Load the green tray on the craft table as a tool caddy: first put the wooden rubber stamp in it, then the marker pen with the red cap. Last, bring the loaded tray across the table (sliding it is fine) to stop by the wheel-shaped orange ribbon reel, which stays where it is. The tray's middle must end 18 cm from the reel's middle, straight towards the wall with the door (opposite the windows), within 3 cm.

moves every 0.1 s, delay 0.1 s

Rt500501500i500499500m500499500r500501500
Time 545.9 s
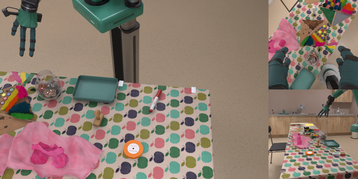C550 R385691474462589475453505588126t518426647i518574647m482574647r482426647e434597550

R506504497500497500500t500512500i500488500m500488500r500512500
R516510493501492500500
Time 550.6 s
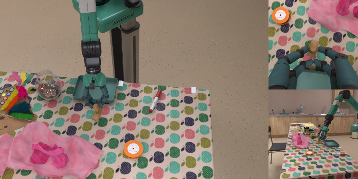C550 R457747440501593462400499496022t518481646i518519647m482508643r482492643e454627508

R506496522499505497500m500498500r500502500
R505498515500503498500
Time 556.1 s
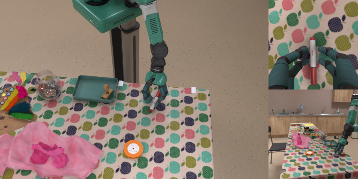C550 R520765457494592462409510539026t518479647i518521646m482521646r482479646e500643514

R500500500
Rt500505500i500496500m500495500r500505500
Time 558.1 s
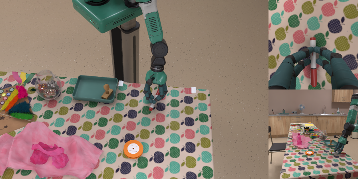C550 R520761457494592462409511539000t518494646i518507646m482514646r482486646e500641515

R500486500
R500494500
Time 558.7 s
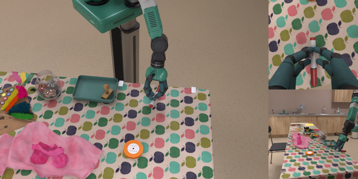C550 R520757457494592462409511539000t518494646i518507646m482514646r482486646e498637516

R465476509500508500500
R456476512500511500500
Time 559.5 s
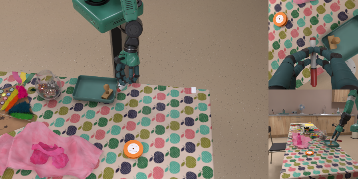C550 R485740466483592465425511565000t518494646i518507646m482514646r482486646e480618522

R445496515500516500500
R445501515500517500500
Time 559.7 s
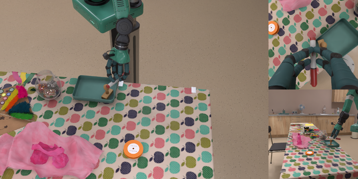C550 R474739469480592467432511572000t518494646i518507646m482514646r482486646e475615524

R446509514500517501500
R448518513500517501500
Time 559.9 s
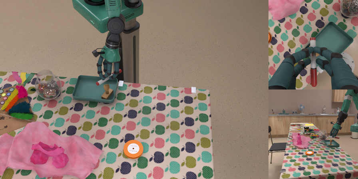C550 R463739472476592470441511580000t518494646i518507646m482514646r482486646e469613523

R455530511500516501500
R463539510501514500500
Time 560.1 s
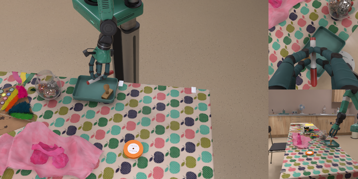C550 R453743475473592472450511586000t518494646i518507646m482514646r482486646e465614521

R475543506500510500500i500496499
R486540504500506500500
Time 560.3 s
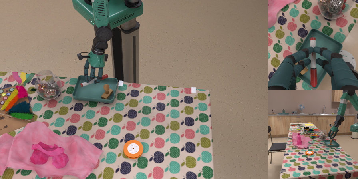C550 R446751477470592476458510590000t518494646i518507646m482514646r482486646e461619515

R495533502
R498524501
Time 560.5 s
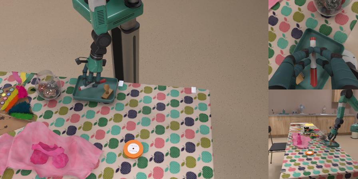C550 R443759477470592477461510592000t518494646i518507646m482514646r482486646e460626509

R499513500t500498499i500500499m500498499r500502499
Rt500492500i500507500m500502500r500498500
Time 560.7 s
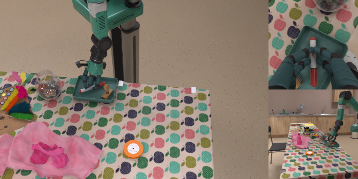C550 R443763478469592477461510592000t518494646i518507646m482514646r482486646e460630506

Rt500488501i500512501m500505501r500495501
Rt500489501
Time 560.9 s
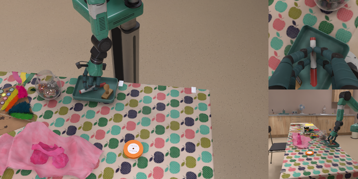C550 R443764477469592477461510592002t518491646i518509646m482515646r482485646e460631505

hold
Rt500498500
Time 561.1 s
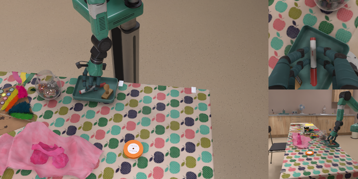C550 R443764477469592477461510592018t518483647i518517647m482518647r482482647e460631505

Rr500499500
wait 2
R502493495499502499500
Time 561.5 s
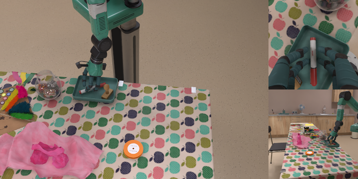C550 R443764478469592477461510592023t518481647i518519647m482519647r482481647e460631505

R503487490498504498500
R505484484496509494500
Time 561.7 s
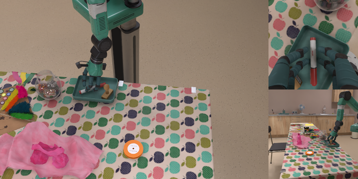C550 R443764478469592477461510592023t518481647i518519647m482519647r482480647e460631506

R505488482493515491500t500501499i500498499m500498499r500502499
R506490478491519488500t500505499i500493498m500493498r500507498
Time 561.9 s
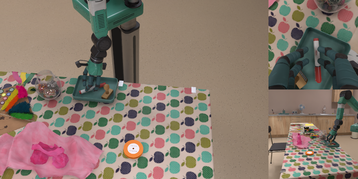C550 R444761475470592476465513593023t518481647i518519647m482519647r482480647e460628507

R506492478491520488500t500501500i500499500m500499500r500501500
R506493478492518488500t500503500i500496499m500495499r500504499
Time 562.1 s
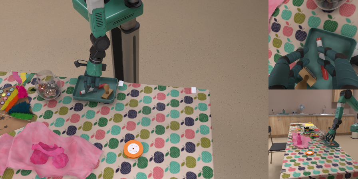C550 R445758470475593474480522596019t518482646i518517646m482517646r482483646e458627508

R505494481493517489500t500499501i500502501m500502501r500499501
R504496484494513491500
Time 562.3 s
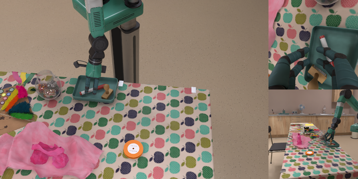C550 R447756466479593471495528596016t518483646i518516646m482516646r482484646e457626508

R504497488495510494500
R502498493497506497500m500501500
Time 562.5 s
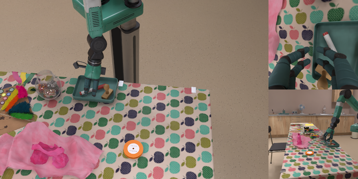C550 R447756463482594470505531595016t518483647i518516646m482515646r482484646e456626509

hold
hold
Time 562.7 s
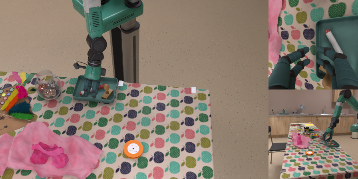C550 R448755461483593468512534593018t518483647i518517647m482517647r482483647e456626508

hold
R500510500
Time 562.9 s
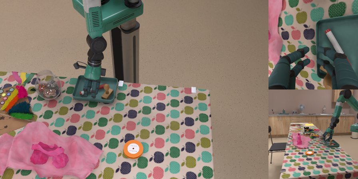C550 R448755460483593468513534593018t518483647i518517647m482517647r482483647e456626509

R499520500
R499524500
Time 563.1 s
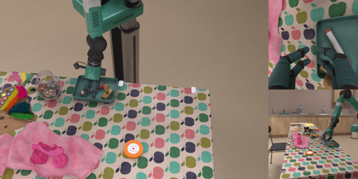C550 R448756460483593468513535593018t518483647i518517647m482517647r482483647e456627508

R499520500
R500511500
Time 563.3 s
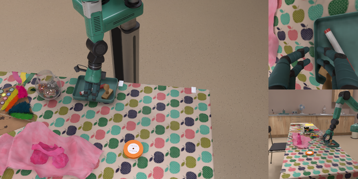C550 R448761460483593468513534593018t518483647i518517647m482517647r482483647e456631505

R500504500
hold
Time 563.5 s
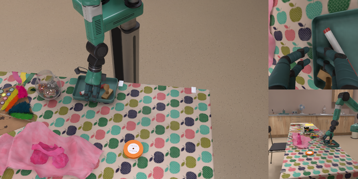C550 R448764460483593468513534593018t518483647i518517647m482517647r482483647e456633504

Rt500506500i500495500m500495500r500505500
hold
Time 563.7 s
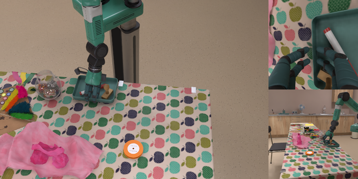C550 R448764460483593468513534593018t518483647i518517647m482517647r482483647e456633504

Rt500506500i500495500m500495500r500505500
Rt500506500i500494500m500495500r500506500
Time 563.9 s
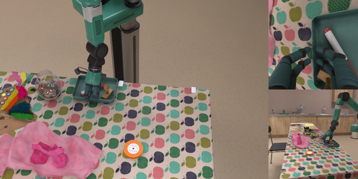C550 R448764460483593468513534593011t518487647i518514647m482514647r482487647e456633504

Rt500506500i500495500m500495500r500505500
Rt500506500i500494500m500495500r500506500
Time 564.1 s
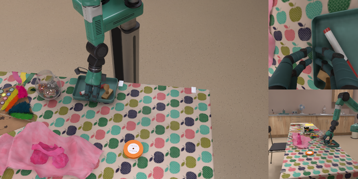C550 R448764460483593468513534593005t518490647i518511647m482511647r482489647e456633504

Rt500502499i500498499m500498499r500502499
Rt500506497i500493497m500493497r500506497
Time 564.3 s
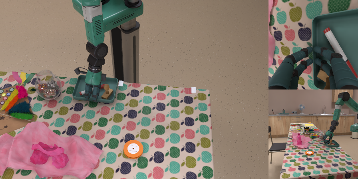C550 R448764460483593468513535593002t518492648i518509647m482510647r482492647e456633504

Rt500508496i500491496m500490496r500508496
Rm500491496
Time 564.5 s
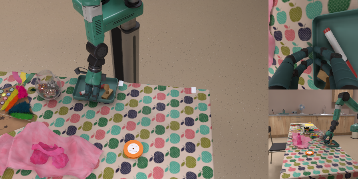C550 R448764461483593468513534593000t518492647i518509647m482510647r482493647e456633504

Rt500507497
Ri500492496
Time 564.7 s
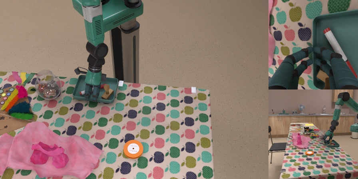C550 R448764461483593468513534593000t518493647i518508647m482509647r482493646e456633504

Rr500507497
hold
R501500496
R501500489
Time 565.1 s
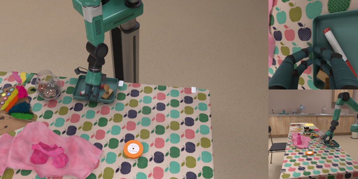C550 R448764461483593468513534593000t518493647i518508646m482509646r482493646e456633504

R504500481
R508500475
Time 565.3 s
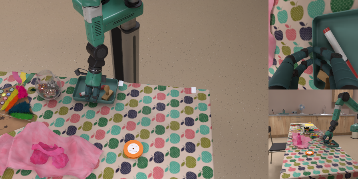C550 R448764458483593468512534593000t518493647i518508646m482509646r482493646e456634503

R515500471
R522500471
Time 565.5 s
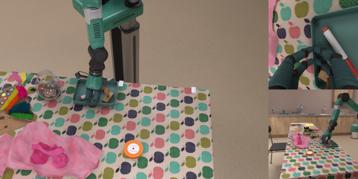C550 R449764454483593468512534593000t518492647i518507646m482510647r482494646e457635502

R529500472i500496498r500503498
R536500475
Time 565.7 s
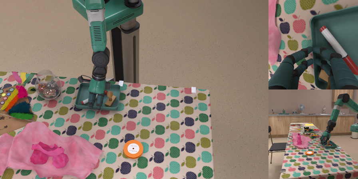C550 R454764447483593468512534593000t518492648i518506645m482510646r482494646e459637501

R542500476t500508496r500506497
R544500478
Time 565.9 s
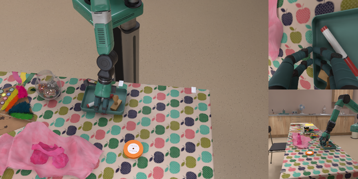C550 R462764442483593468512534593000t518492647i518507645m482509646r482493646e464640501

R545500479
R544500480
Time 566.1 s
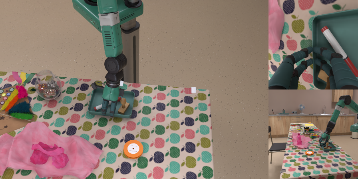C550 R468764439483593468512534593000t518493647i518507645m482509646r482493646e469643500

R544500480
R543500481
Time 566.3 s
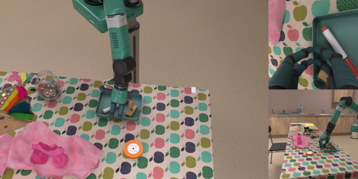C550 R479764434483593468512534593000t518493647i518507645m482509646r482493646e475646500

R540500482500500499500
R534500484
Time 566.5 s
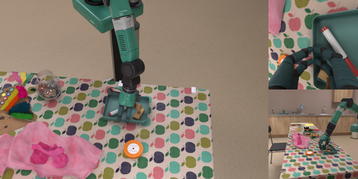C550 R488764430483593468513534593000t518493647i518507645m482509646r482493646e479650500

R527500486
R521500489
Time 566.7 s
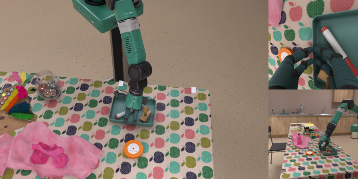C550 R494764427483593469513534593000t518493647i518507645m482509646r482493646e483654499

R515500492
R507500496
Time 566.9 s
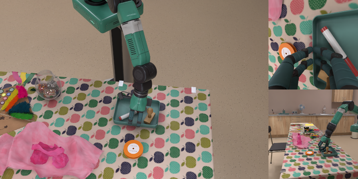C550 R497764425483593468513534593000t518493647i518507645m482509646r482493646e485657499

hold
R500500500
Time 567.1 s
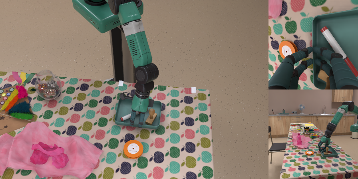C550 R499764424483593468513534593000t518493647i518507645m482509646r482493646e486659499

hold
Rt500507497i500496499r500506498
Rt500503499i500498500m500496499r500503499
Rt500499500i500501500m500501500r500499500
Rt500497500i500503500m500503500r500497500
Rt500496500i500505500m500504500r500496500
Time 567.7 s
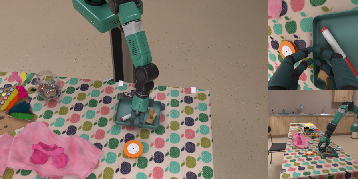C550 R499764424483593468513534593000t518492647i518508646m482510647r482492647e486659499

Rt500492500i500508501m500507500r500493500
Rt500494500i500506501m500504500
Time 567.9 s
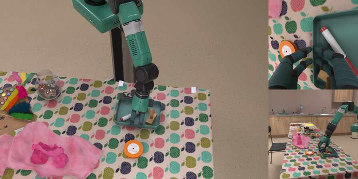C550 R499764424483593468513534593007t518489647i518511646m482513647r482490646e486659499

Rt500497499
Rt500499499m500501500r500497500
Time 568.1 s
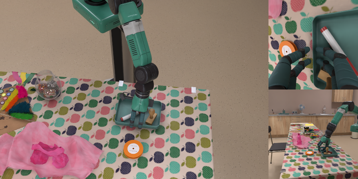C550 R499764424483593468513534593016t518484647i518515646m482516647r482486646e486659499

R500491501t500487500i500513500m500513500r500486500
R499478503t500482500i500518500m500518500r500482500
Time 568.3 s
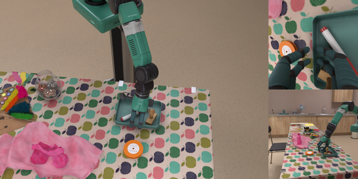C550 R499764424483593468513534593018t518483646i518516646m482517647r482484646e486659499

R497463509
R495453517
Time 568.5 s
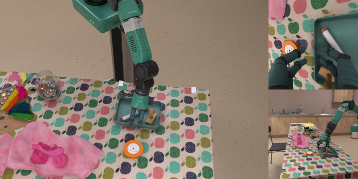C550 R499759425484593468513534593043t518470647i518529647m482529647r482472647e486656500

R493450525
R491452531
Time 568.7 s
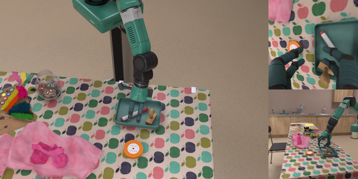C550 R498749429484593468513534593051t518466647i518533647m482533647r482467647e485647503

R490462531r500499500
R491472526
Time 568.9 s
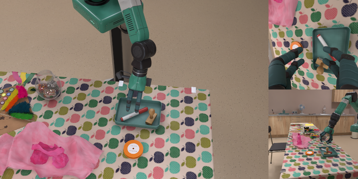C550 R496740435484593468513535593052t518466647i518534646m482534647r482467647e483636508

R494483517
hold
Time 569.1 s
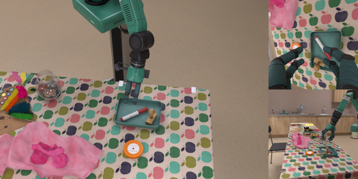C550 R494735440484593468513535593052t518466647i518534646m482534647r482466647e481629513

hold
hold
